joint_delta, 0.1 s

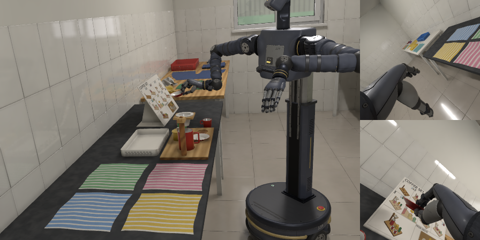R joints -12 83 -38 127 -39 -94 122, 416 -498 200, 58 -54 -60, 44 -41 80, 0, tips 15 34 123, 23 46 124, 5 48 123, -10 43 56, -22 42 51. L joints 74 72 -76 122 35 -78 78, 551 357 284, 24 10 -97, -88 -39 -26, 96, tips 15 12 123, 21 -104 125, 4 -106 126, -13 -106 122, -28 -104 102. Torso joints 765. Base. Camera 1585 1309 706, -50 -81 -31, -83 55 -8

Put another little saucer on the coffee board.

R506464492504462502476500t503525490i494484491m500487491r500500500l501499501 L500500500500500500500499t500500500i500498500m500500500r500501500l500499499 B500500500
